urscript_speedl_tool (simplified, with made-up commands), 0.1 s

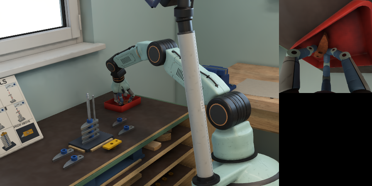R -112 674 1852, 8 93 37, -98 0 20, 17, tips 0 -34 146, 9 5 147, -2 6 142. Base. Camera 707, -1 32 95, 100 4 0

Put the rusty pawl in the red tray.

speedl(in_tool([0.003, -0.005, -0.013, 0.00, 0.00, 0.00]), a=5)
rq_move(211)
set_thumb([0.000, -0.029, -0.008])
set_index([0.021, 0.015, -0.005])
set_middle([-0.014, 0.022, 0.001])
set_base([0.000, 0.000, 0.00])
